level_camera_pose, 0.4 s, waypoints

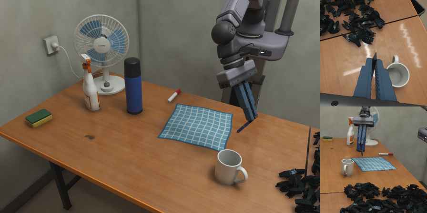R 295 476 665, 37 84 -39, -79 7 -61, 8. Camera 707, 0 56 83, 100 -1 0
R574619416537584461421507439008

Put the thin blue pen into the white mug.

R555618401545556431413508451000
